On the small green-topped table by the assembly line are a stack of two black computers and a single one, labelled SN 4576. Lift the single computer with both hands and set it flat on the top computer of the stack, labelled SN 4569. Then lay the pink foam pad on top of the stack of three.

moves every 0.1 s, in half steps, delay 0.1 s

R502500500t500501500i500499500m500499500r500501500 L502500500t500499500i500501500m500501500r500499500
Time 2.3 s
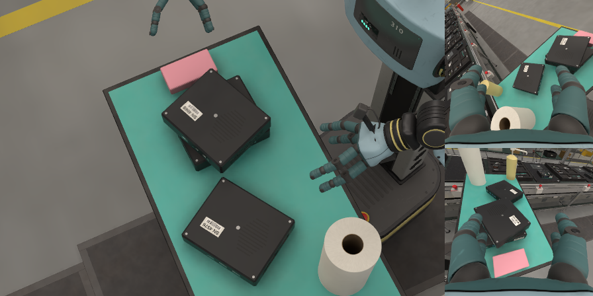C567 R448866479504545411402483487112t519434631i519566631m481566631r481434631e495895551 L525832382415553496521539590112t519566631i519434631m481434631r481566631e618859363

R504504490500502498500t500512500i500488500m500488500r500512500 L500508500502500500500t500488500i500512500m500512500r500488500
R505510472503504492500 L494522497504500501500
R508522444507508485500t500511500i500489500m500489500r500511500 L487544492506498501500t500493500i500507500m500507500r500493500
R511534415510512477500t500511499i500490499m500490499r500510499 L480568488510496500500t500494501i500511502m500511502r500489502
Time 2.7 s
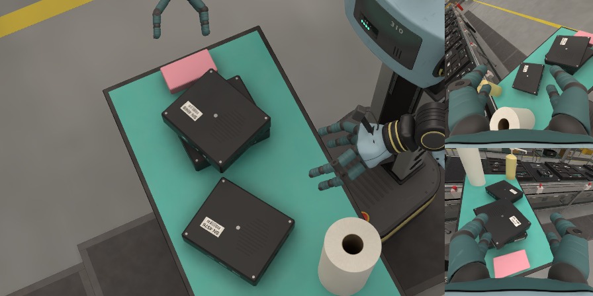C567 R449867476504546411402486488094t519445631i519556632m481556632r481444632e495895551 L525834382415553497521538590096t519555631i519444631m481444631r481556631e619860363

R513542393511516473500t500511500i500489500m500489500r500511500 L473588489513494498500t500498500i500503500m500503500r500497500
R515548379511518470500t500502500i500497500m500497500r500503500e477502455 L469600493516494499500t500492500i500511501m500511501r500489501
R514550373514520468500t500511500i500482500m500482500r500518500e474502441 L468604498516492499500t500486500i500521500m500521500r500479500
R514552371514522468500t500504500i500495500m500495500r500505500e474504428 L469606503516492499500t500498500i500503500m500503500r500497500
